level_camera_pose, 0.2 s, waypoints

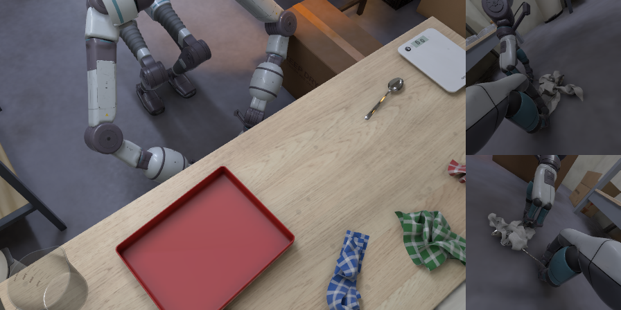R -49 1771 857, 0 100 -1, 92 0 38, 0, tips 20 48 153, 29 70 153, 7 64 153. L 26 1770 1015, 1 100 1, 49 -1 87, 2, tips 22 -45 153, 30 -64 152, 6 -70 154. Base. Camera 1790, 0 87 50, 100 0 0
R488943464500600499592500538000t500500500i500500500m500500500 L506943504501600501549499587002t500500500i500500500m500500500 B500500500

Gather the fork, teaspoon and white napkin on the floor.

R488944468501600501592499539000t505533486i500485494m500493496 L505942499500600498551502586022t500499501i501455506m501503499
